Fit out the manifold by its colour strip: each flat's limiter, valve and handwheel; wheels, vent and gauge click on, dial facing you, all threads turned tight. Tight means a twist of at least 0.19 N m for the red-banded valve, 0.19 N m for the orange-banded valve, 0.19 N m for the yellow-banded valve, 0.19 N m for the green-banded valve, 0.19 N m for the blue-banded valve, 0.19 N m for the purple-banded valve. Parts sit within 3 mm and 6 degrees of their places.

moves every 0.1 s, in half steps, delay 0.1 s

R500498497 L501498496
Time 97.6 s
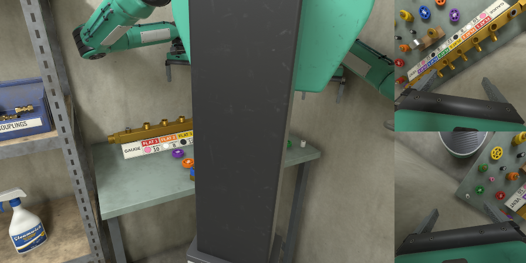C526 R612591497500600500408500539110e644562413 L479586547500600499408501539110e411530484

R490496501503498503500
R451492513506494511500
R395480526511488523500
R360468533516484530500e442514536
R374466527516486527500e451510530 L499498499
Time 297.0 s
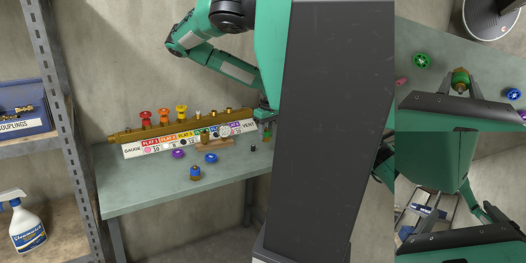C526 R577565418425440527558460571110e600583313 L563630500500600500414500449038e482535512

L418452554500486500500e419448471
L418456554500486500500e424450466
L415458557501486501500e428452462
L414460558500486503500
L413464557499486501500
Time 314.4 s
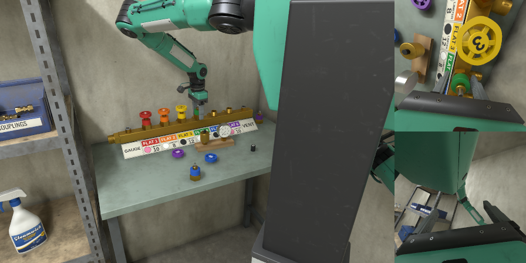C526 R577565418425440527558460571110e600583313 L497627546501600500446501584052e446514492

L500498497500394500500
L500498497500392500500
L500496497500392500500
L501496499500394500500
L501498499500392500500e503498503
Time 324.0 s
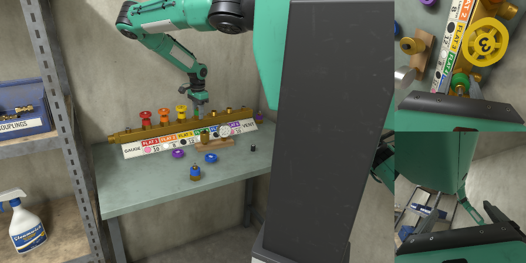C526 R577565418425440527558460571110e600583313 L497627546500600500456500590038e446515492

L501498496500606500500
L501498496500606500500
L501498496500604500500
L501498496500606500500e503498503
L501498496500606500500
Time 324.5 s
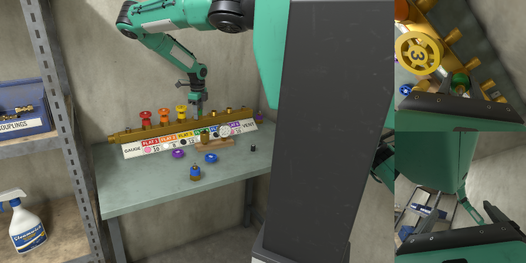C526 R577565418425440527558460571110e600583313 L497627546500600499550500587038e446515492

L501498496500604500500
L501498496500594500500
L501498496500578500500
L501498496500558500500
L501498496500542500500
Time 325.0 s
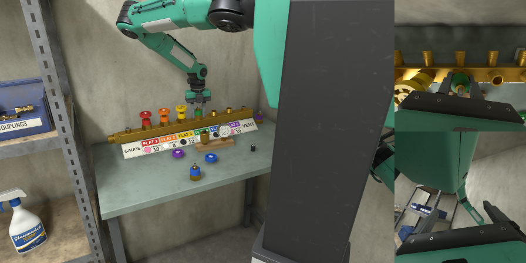C526 R577565418425440527558460571110e600582313 L497627546500600499599500515038e446515492

L501498496500526500500e504494507
hold
hold
hold
L501498496500502500532
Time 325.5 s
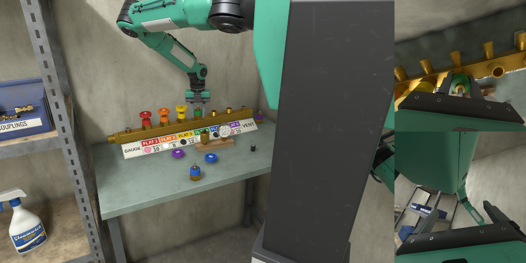C526 R577565418425440527558460571110e600583313 L497627546500600499600500496038e447514493

hold
hold
hold
hold
L500484497
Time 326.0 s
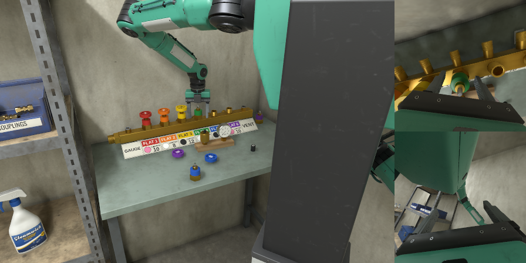C526 R577565418425440527558460571110e600583313 L497627546500600499600500495070e447514493

L500464497
L501442499501498501500
L503424497501494501500
L527422487500484500500
L556432477500474500500
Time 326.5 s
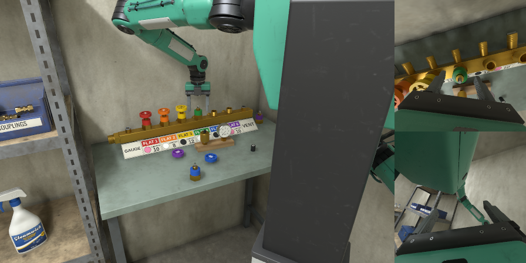C526 R577565418425440527558460571110e600583313 L497617546500600500600500497070e443510489

L582456471500468500500
L595480470500466500500
L599498466500466500500
L599508466500466500500
L600514464500464500500e550520546
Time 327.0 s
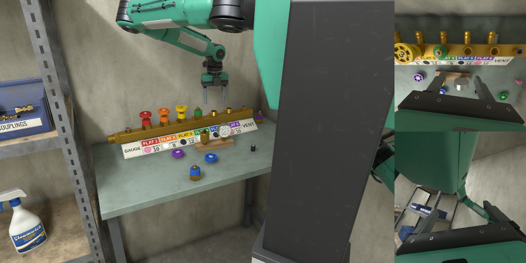C526 R577565418425440527558460571110e600583313 L518607539500600500597500525070e447511494

L597518464499464499500
L597520467500466500500
L597526464500466500500
L597528467501466499500
L596530466501466499500
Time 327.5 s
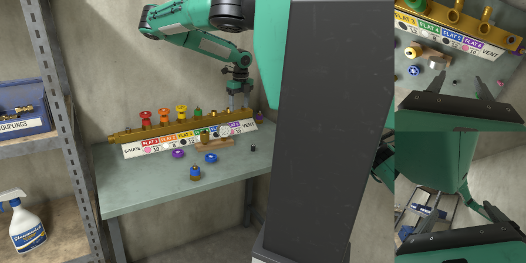C526 R577565418425440527558460571110e600583313 L544613530499600499584501554070e463519506

L593532466500466500500e578538535
L592536467500466500500e579536531
L592540470500466500500
L590542469500464500500
L586546467501466499500
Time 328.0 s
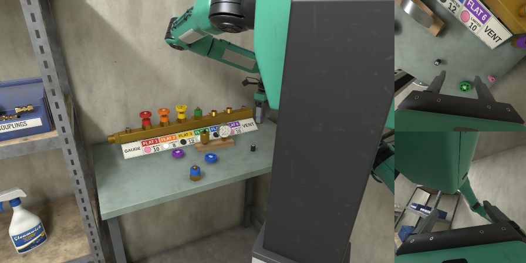C526 R577565418425440527558460571110e600583313 L569623522499600499562501578070e485530514

L583550470501466499500
L572552473500470500500
L556548480500474500500
L537542486501480499500
L520536491501486499500
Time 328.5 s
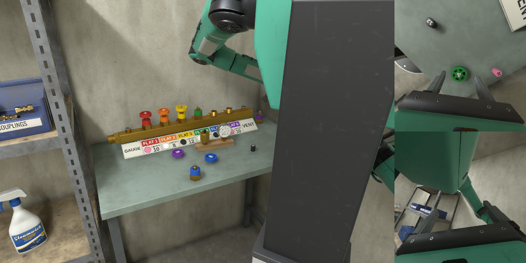C526 R577565418425440527558460571110e600583313 L590636515499600499537501593070e504544515

L508522494501492499500
L503508497
Le504494504
L499498499500500500500
hold
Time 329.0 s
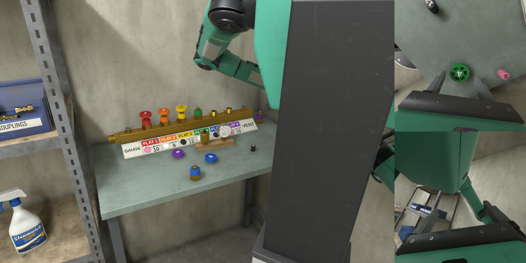C526 R577565418425440527558460571110e600583313 L592642514500600500530500595070e508548513

L500498497
hold
L500504497
L499520496
L497534494
L499530496
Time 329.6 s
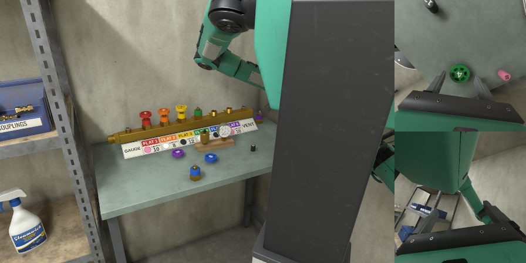C526 R577565418425440527558460571110e600583313 L592644513500600500530500595070e508548513

L500520497
hold
hold
hold
hold
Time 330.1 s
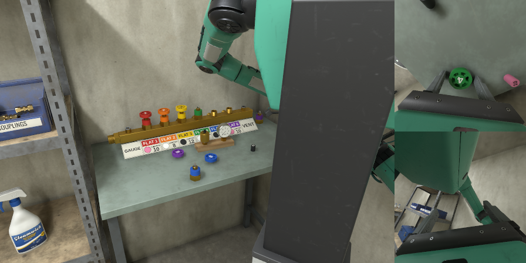C526 R577565418425440527558460571110e600583313 L592649513500600500530500595070e509551512

L500498497500500500460
L500498497500500500460
L500498497500500500460
L501498499500500500490
L500498500500500500490
L499486499500498500490
